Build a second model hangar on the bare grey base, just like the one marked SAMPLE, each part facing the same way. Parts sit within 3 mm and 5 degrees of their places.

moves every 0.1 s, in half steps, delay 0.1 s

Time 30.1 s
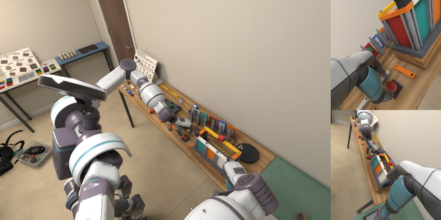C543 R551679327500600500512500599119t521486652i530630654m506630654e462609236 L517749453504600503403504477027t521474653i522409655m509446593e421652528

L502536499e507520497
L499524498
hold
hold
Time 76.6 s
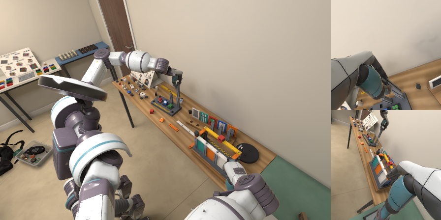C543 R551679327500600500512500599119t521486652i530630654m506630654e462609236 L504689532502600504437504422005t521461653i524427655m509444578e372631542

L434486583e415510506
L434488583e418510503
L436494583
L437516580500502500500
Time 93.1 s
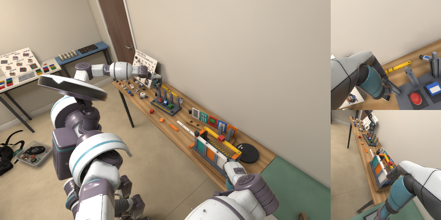C543 R551679327500600500512500599119t521486652i530630654m506630654e462609236 L464729579502600503435503424005t522461653i524427655m509445581e332653541

L498510501499502498500
hold
Lt501493498i501507498
Lt501492498i501508498m500500499
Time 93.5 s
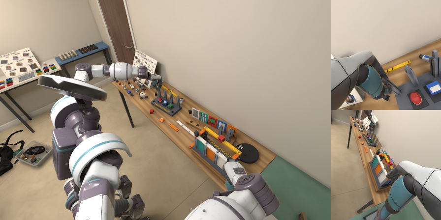C543 R551679327500600500512500599119t521486652i530630654m506630654e462609236 L463730579503600502434504425005t522461653i524427655m509445581e332654541

Lt501495499i501505499
Lt500499500i500502500
Lt500501500i500499500m500500501
Lm500500501
Lt500501500
Lt500501500i500499500
Lt500503500i499497500
Lt500507500i499490499m500500503
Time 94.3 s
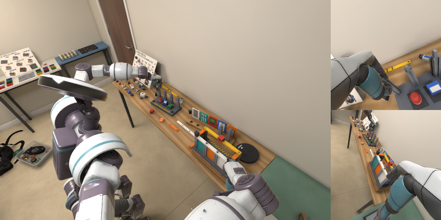C543 R551679327500600500512500599119t521486652i530630654m506630654e462609236 L464730579503600502434504425008t522464653i524425655m509445582e332654541

Lt500507500i499490499m500501506
Lt500504500i499493500m500500505
Lt500500499m499498505
Lt500499500m500500503
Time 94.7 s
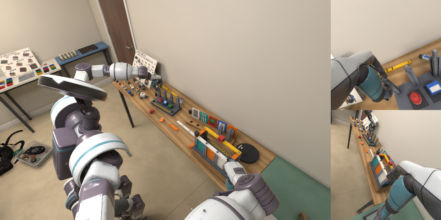C543 R551679327500600500512500599119t521486652i530630654m506630654e462609236 L464730579503600502434504425020t521470653i523415655m509445587e332654541

L500496500i500501500m500500503
L502472499m500500502
L505444496m500500502e500480500
L519430479m500500502e507474501
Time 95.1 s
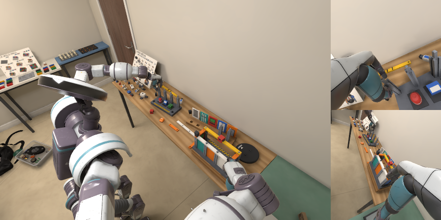C543 R551679327500600500512500599119t521486652i530630654m506630654e462609236 L464728579503600502434504425019t521469653i522415655m509445590e331653541

L536434458e524476505
L555456437m500500501
L567486423501498502500
L575498417e577490512
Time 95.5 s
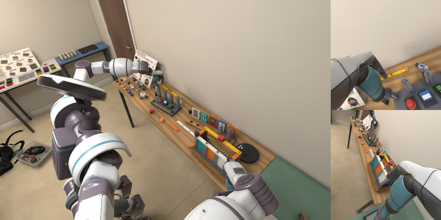C543 R551679327500600500512500599119t521486652i530630654m506630654e462608236 L470715571503600502434504425019t521469653i523415655m509445592e336649542

L574500415
L572498416
L572498416500498500500e589496505
L572498416e594486500
